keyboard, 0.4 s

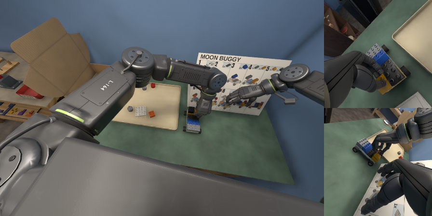R 373 448 291, 0 100 0, -99 0 12, 80, tips 13 -7 104, 18 85 106, 3 85 106, -11 86 102, -23 83 88. L 183 499 283, 5 95 31, 17 -31 93, 9, tips 13 -29 104, 20 -51 105, 6 -51 105, -9 -36 47, -18 -35 43. Camera 577, 0 86 52, 100 0 0

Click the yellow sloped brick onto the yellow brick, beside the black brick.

R> s1 L> f12 x9 thumb 0 4 1 index 0 -2 1 middle 0 -2 1
